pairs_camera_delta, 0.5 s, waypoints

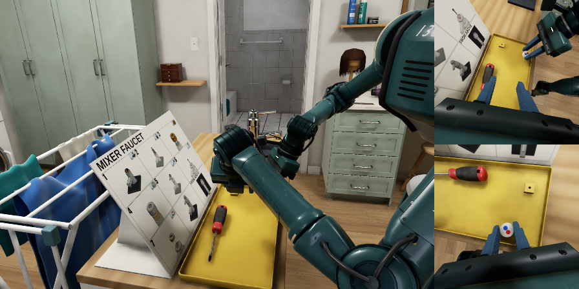R 153 137 908, -39 88 27, -15 -35 92, 28. L 56 105 742, 13 49 86, 99 4 -17, 44. Base. Camera 508, -3 -93 -36

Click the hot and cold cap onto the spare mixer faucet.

R: position x=-8 y=-102 z=+82 rotation rx=+1.2 ry=+36.0 rz=+13.6 grip=-28 | L: position x=+0 y=+1 z=+1 | base forward=+0 left=+0 turn_left=+0.0
